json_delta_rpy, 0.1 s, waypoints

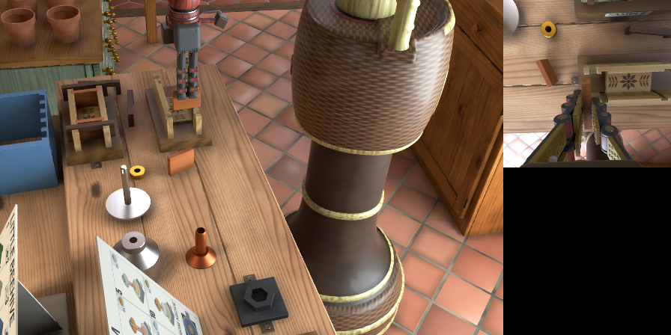R 437 269 162, 0 1 -100, 38 -92 -1, 11. Base. Camera 206 1390 941, 5 -75 -66, -99 -11 5

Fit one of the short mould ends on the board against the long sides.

{"arm": {"position": {"x": -1.0, "y": 0.7, "z": 0.3}, "rotation": {"roll": -0.3, "pitch": -0.1, "yaw": -0.2}, "grip": 0.00}, "base": {"forward": 21.1, "left": -37.9, "turn_left": 0.0}}
